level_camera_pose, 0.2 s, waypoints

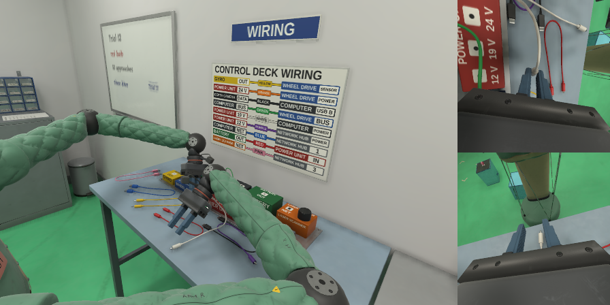R -151 499 647, -56 63 -54, -69 1 73, 35. L -123 506 881, 3 89 -46, -78 -26 -56, 12. Base. Camera 587, 1 34 94, 100 -4 0
R462625412444563446431501573035 L469627470503589454422474444012 B500500500

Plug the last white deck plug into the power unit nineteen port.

R464629414443563447432500573035 L470627471506588453420476445000
